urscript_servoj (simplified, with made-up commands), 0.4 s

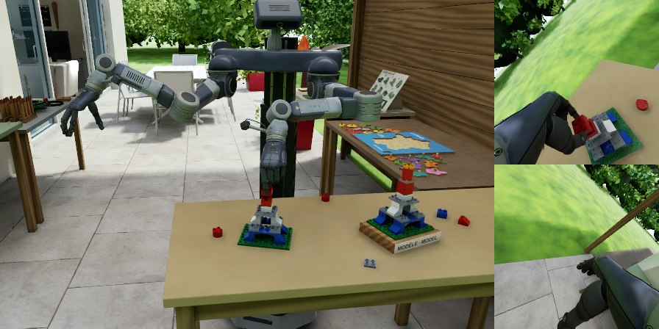R joints 11 84 57 65 -43 -89 -40, 562 -540 297, 0 0 -100, 91 -41 0, 96, tips 15 -12 123, 21 106 124, 4 106 125, -13 107 122, -28 104 102. L joints 30 87 -92 88 53 -72 69, 591 110 172, 0 0 -100, -100 -10 0, 16, tips 15 -25 124, 15 -67 125, 7 -45 62, -10 -43 56, -22 -41 51. Torso joints 522. Base. Camera 1654 354 632, -91 -26 -33, -28 96 0
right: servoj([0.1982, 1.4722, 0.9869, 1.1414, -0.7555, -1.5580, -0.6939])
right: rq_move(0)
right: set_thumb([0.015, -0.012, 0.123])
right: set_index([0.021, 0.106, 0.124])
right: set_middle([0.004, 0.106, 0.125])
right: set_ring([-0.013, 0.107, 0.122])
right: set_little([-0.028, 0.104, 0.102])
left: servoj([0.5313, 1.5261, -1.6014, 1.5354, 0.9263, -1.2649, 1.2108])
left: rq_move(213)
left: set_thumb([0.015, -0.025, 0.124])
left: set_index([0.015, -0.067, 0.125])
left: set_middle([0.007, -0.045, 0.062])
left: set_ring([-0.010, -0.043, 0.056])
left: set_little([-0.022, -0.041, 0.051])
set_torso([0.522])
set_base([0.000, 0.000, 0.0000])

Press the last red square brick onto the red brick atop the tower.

left: servoj([0.5313, 1.5072, -1.6136, 1.5300, 0.9063, -1.2519, 1.2152])
left: rq_move(255)
left: set_thumb([0.017, -0.039, 0.120])
left: set_index([0.017, -0.053, 0.121])
left: set_little([-0.021, -0.041, 0.051])
set_base([0.000, 0.000, -0.0002])
